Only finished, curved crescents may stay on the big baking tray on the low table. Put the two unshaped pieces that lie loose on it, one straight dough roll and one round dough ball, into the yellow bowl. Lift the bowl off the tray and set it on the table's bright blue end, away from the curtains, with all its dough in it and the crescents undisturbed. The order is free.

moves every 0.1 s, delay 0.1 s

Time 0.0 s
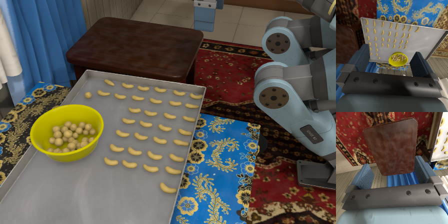C541 R518589533500600500472500404094e568561618 L526581417500600500472500404094e593554345

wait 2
Le499511502
Le498519504
L500500500500500500460e498520505
L496504504500503500460e495505503
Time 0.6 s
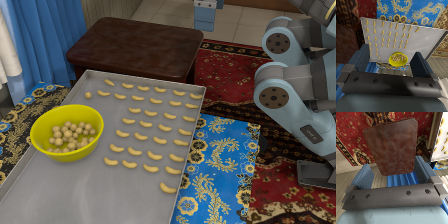C541 R518589533500600500472500404094e568561618 L526581417500600500472500404094e592559346

L489512510500507500479e488483501
L484517513500510500500e483498506
L479521517500512500500e476526516
L474526521501515500500e472530520
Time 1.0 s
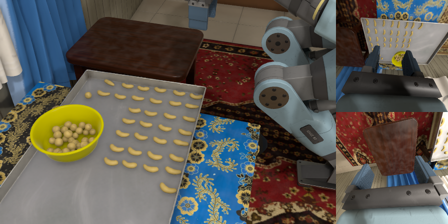C541 R518589533500600500472500404094e568561618 L522585420500600500463500407052e588559347

L472528524500517500500e471521520
L473528524500518501500e473523523
L472528524500518501500e476529525
L472530523500517500500
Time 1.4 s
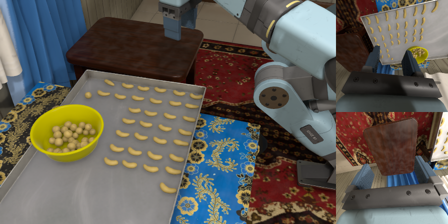C541 R518589533500600500472500404094e568561618 L510597430500600500441500419052e575571357

L472529524500517500500
L472529524500518501500
L472529523501518501500
L472530523501517500500
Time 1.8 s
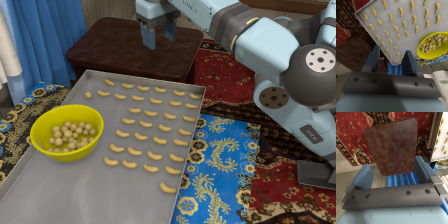C541 R518589533500600500472500404094e568561618 L497610440500600499422500438052e564583369

L472530523500517500500
L472529523500517501500
L472529523500517501500
L472530523500517500500
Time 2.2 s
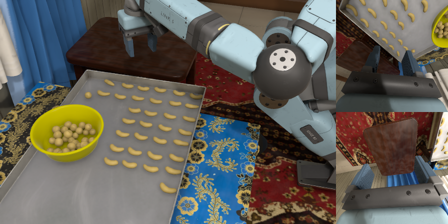C541 R518589533500600500472500404094e568561618 L485622451500600500408500461052e556590382

L472530523501517500500
L472530523501517501500
L472530522500518501500
L472529522500517500500
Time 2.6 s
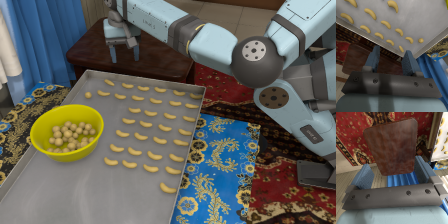C541 R518589533500600500472500404094e568561618 L472635461500600500401500487052e548594396

L473530523500517500500e487507539
L474530522501517501500
L478525518501514501500
L484518512500510500500
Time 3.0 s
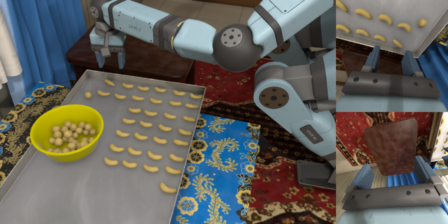C541 R518589533500600500472500404094e568561618 L460648472500600500401500514052e541595413

L491510506500505500500
hold
hold
hold
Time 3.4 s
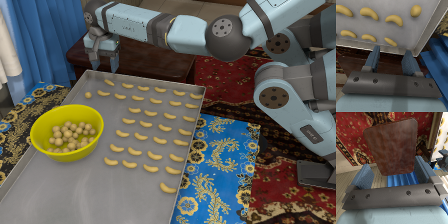C541 R518589533500600500472500404094e568561618 L455652475500600500403501523052e538595421

hold
hold
L500501499
hold
hold
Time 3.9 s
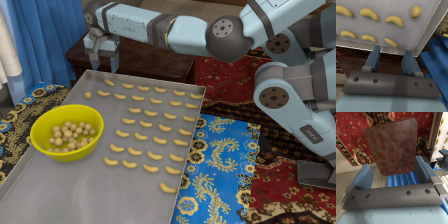C541 R518589533500600500472500404094e568561618 L455653475500600500403500523052e538595420

hold
L501512500
L502524499
L502529499
L501527500
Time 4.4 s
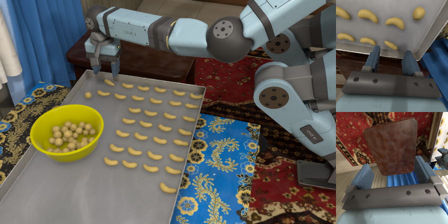C541 R518589533500600500472500404094e568561618 L455656475500600500403500523052e539597422

L500521501
L500515500
L500508499
L499504500
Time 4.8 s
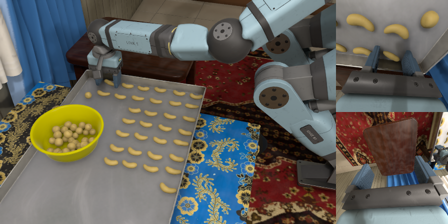C541 R518589533500600500472500404094e568561618 L455668474500600500403500523052e540599425

L496501499
L494500498500500500494
L493500497
L493500497500500500486
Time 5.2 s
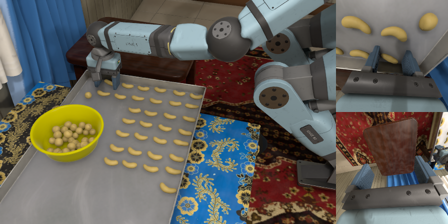C541 R518589533500600500472500404094e568561618 L454669474500600500403500523052e539599427

L495500497
L497500497500500500489
L497500498
L498500499
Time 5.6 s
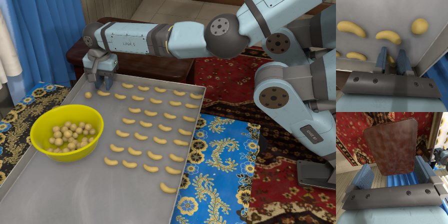C541 R518589533500600500472500404094e568561618 L452669472500600500403500523024e538598428

hold
L500500499500500500490
hold
L500501500500500500497
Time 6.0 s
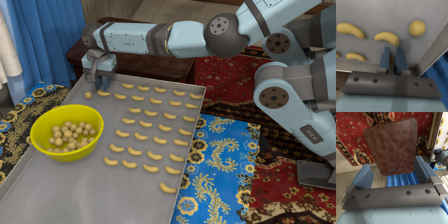C541 R518589533500600500472500404094e568561618 L451669472500600500403500523015e538598429

hold
hold
hold
L500492500
L500483500
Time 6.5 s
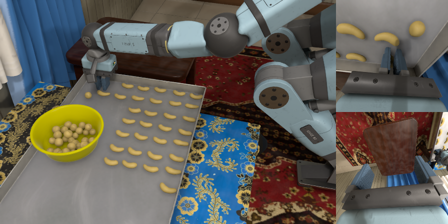C541 R518589533500600500472500404094e568561618 L451669472500600500403500523011e538598429

L500474500
L500470500
L500473500
L500480500500500500500
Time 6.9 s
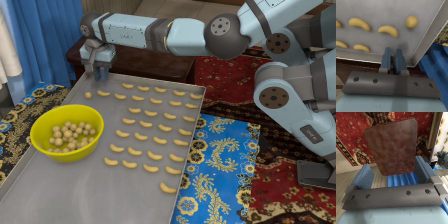C541 R518589533500600500472500404094e568561618 L451658472500600500403500523011e537596424

L500489500
hold
hold
hold
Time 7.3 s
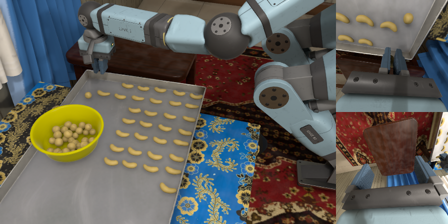C541 R518589533500600500472500404094e568561618 L451653472500600500403500523011e537594422

hold
hold
hold
L499500501
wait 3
L498496485500501500500
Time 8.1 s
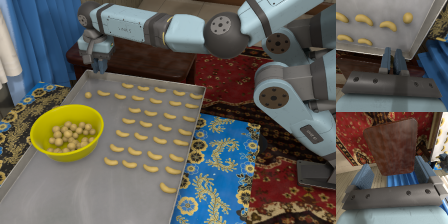C541 R518589533500600500472500404094e568561618 L451653472500600500403500523011e537594423

L494492469500502500500
L492490458500502500500
R500500500 L491489454500502500500
L491491451500502500500
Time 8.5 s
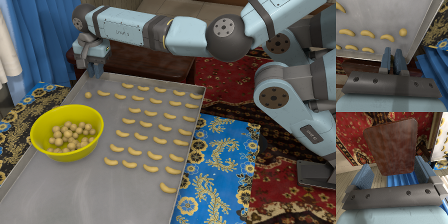C541 R518589533500600500472500404094e568561618 L449650461500600500403500525011e538592416

L491493452500503500500
L490495451500503500500e501488480
L490496451500502500500
L490498451500502500500
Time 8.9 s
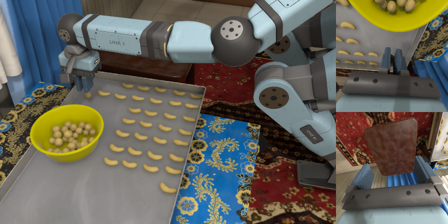C541 R518589533500600500472500404094e568561618 L445647439500600500404500529011e539588406

L491500454500502500500
L493501462500502500500
L495501473
L497500487
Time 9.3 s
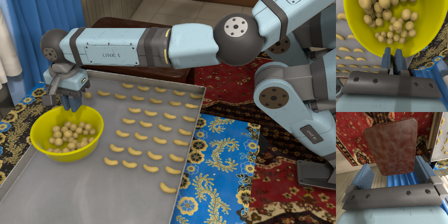C541 R518589533500600500472500404094e568561618 L442646419500600501405500532011e539585402

L499500496
hold
hold
L502512500
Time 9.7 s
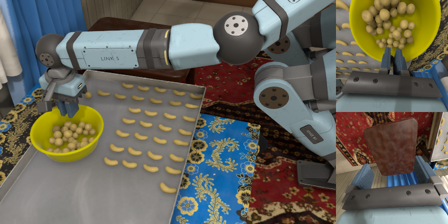C541 R518589533500600500472500404094e568561618 L441646416500600500405500532011e539584401

L503524498
L502528499
L501524499
L500518500
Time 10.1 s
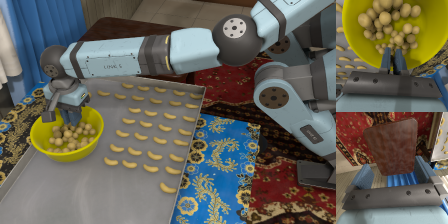C541 R518589533500600500472500404094e568561618 L442655415501600500405500532011e539587404

L500514500499500501511
L500507500
L501502500500500500500
L500500500
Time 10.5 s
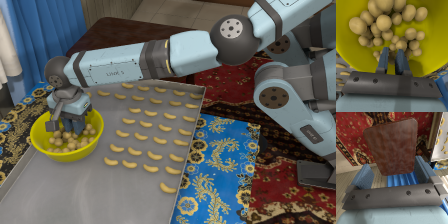C541 R518589533500600500472500404094e568561618 L442661415500600500405500532019e538588407

hold
hold
hold
L500485500500501500500
L500469502500502500500
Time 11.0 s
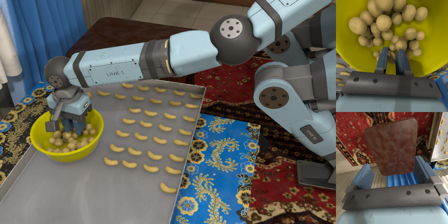C541 R518589533500600500472500404094e568561618 L442661415500600500405500532022e538588407

L500464512500503500500
L500469526500503500500
L500482538500503500500
R500500500 L500494545500503499500e493499516
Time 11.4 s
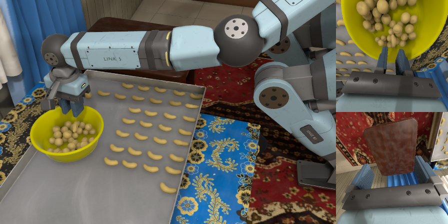C541 R518589533500600500472500404094e568561618 L442647421500600500407500536022e539586402

L500501548500502499500
L500504549500502500511
L500509547501503500500
L500513543501503500500
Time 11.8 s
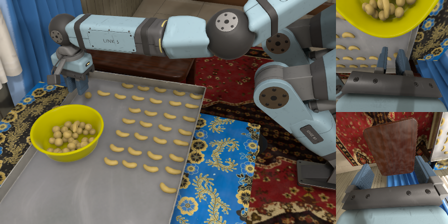C541 R518589533500600500472500404094e568561618 L442646442500600499408500539022e536586411

L500514534500502500500
L500513524
L500508511
hold
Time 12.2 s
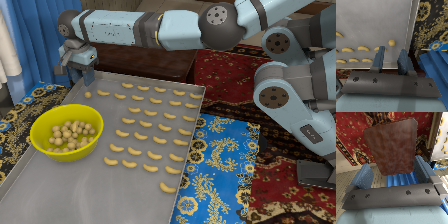C541 R518589533500600500472500404094e568561618 L441652457500600500409500542033e534589422

hold
hold
L500512500500502500500
L501523500500504500500
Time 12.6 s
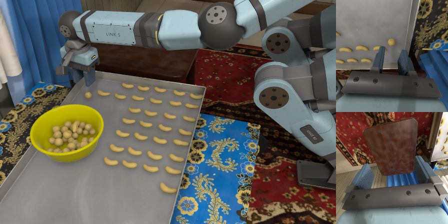C541 R518589533500600500472500404094e568561618 L441653458500600500409500542033e534589423

L501528500
L500526500
L500520501
L500514500
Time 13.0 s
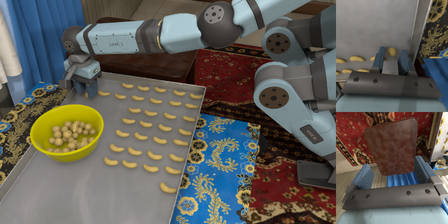C541 R518589533500600500472500404094e568561618 L442665458500600500411500546033e534591429

L500508500
hold
hold
L500500499500500500484
hold
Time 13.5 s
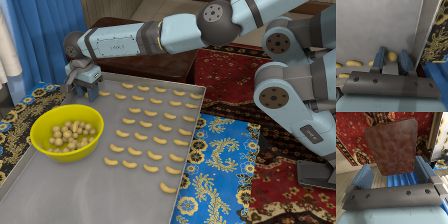C541 R518589533500600500472500404094e568561618 L442668458500600500411500545033e534592432

L500501500
hold
hold
hold
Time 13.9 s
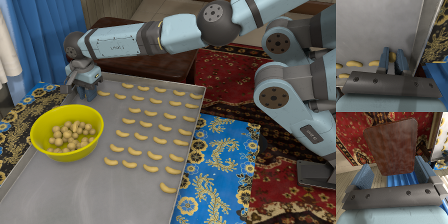C541 R518589533500600500472500404094e568561618 L442668458500600500411500545017e534592432

L500492500
L500483500
L500474500
L500470500
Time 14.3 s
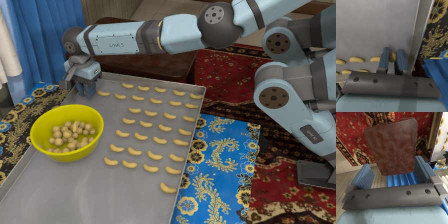C541 R518589533500600500472500404094e568561618 L442663458500600500411500545017e534591429

L500474499
L500482500e498493490
L500491501
hold
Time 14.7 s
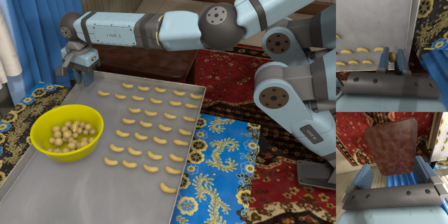C541 R518589533500600500472500404094e568561618 L442653458500600500411500545017e534589423

L500500500
hold
L500499498
L500495488500495500500
L500490476500489500500
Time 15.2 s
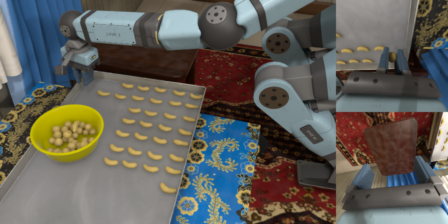C541 R518589533500600500472500404094e568561618 L442652458500600500411500545017e534588422

L501488466500486500500
R500500500 L501488460500484500500
L500491456500483500500
L501494453500483500500
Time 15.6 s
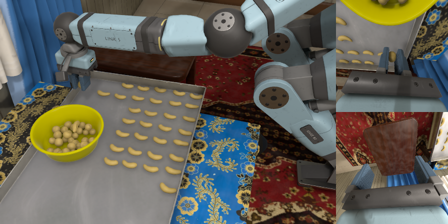C541 R518589533500600500472500404094e568561618 L442648444500600500404500527017e536588412

L501497452500484500500
L500499452500484500500
L500501453500484500500
L501502455500484500500
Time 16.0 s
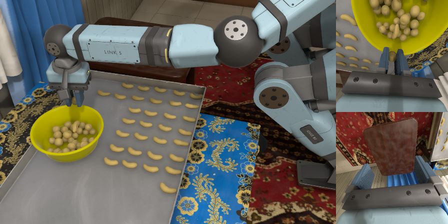C541 R518589533500600500472500404094e568561618 L443646423500600500400500501017e540586402

L501501464500487500500
L500500474500491500500
L500500487500495500500
hold
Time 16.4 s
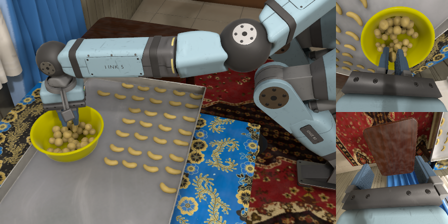C541 R518589533500600500472500404094e568561618 L443647407500600500402500482017e542585397

L500500500
hold
L500502500
L500512500
L500524499
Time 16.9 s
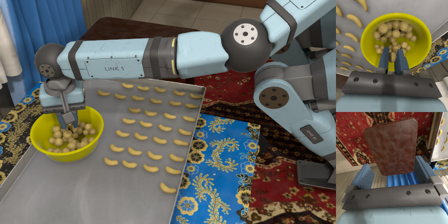C541 R518589533500600500472500404094e568561618 L443647406500600500402500480017e542585397

L500528500
L500525500
L500519500
L500514500499500500511
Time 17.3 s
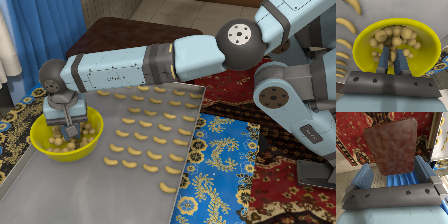C541 R518589533500600500472500404094e568561618 L443658406500600500402500480017e541588402

hold
L500502501500500500500
hold
L500500500
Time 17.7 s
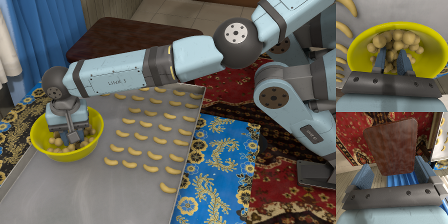C541 R518589533500600500472500404094e568561618 L443661406500600500402500480028e540589405

hold
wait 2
L501489501499500505500e510500479
L504478502498500510500
L510473503498500513500
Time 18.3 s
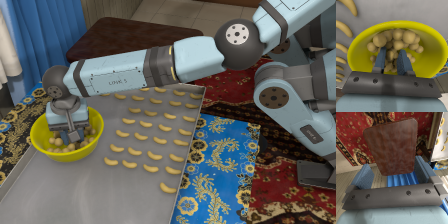C541 R518589533500600500472500404094e568561618 L443660406497600499402497480028e542589401

R500500500 L513474506498500514500
L520482509498500515500
L526490512497500515500
L529496513497500515500
